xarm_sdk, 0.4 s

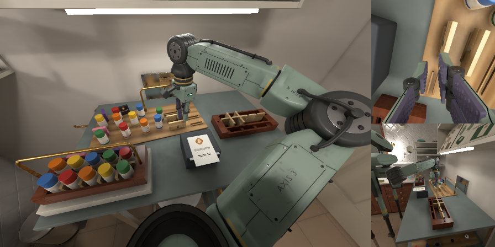R 636 -58 90, 0 0 -100, 92 39 0, 15. Base. Head -8 43. Camera 238 -11 420, 72 -10 -68, -13 -99 0
arm.set_servo_cartesian([635.9, -57.8, 89.8, -179.9, 0.1, 113.1])
arm.set_gripper_position(108)
base.move(0.0, 0.0, 0.0)
head.move(-7.7, 43.1)

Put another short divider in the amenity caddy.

arm.set_servo_cartesian([641.3, -8.6, 88.0, -180.0, 0.0, 100.3])
base.move(0.0, -0.1, 0.0)
